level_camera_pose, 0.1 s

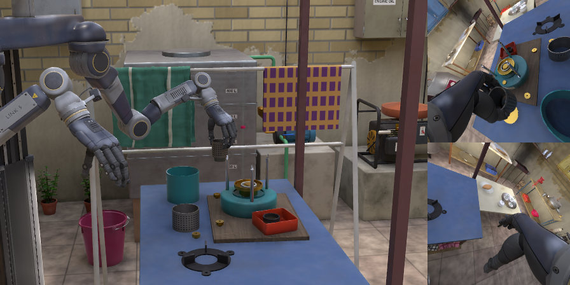R -253 403 1226, 0 100 0, 88 0 -48, 96, tips 15 -12 123, 21 106 124, 4 106 125, -13 107 122, -28 104 102. L 17 527 1974, 0 100 0, -69 0 72, 53, tips 15 -12 125, 21 -79 125, 4 -80 125, -12 -73 121, -28 -75 109. Base. Camera 735, 0 26 97, 100 1 0
R437601557500600500588500452096t500500500i500500500m500500500r500500500l500500500 L504632744500600500431500572053t500500500i500500500m500500500r500500500l500500500 B500500500

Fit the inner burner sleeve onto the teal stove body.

L510626733500600500434500575038t500488499i500508499m500506499r500501500
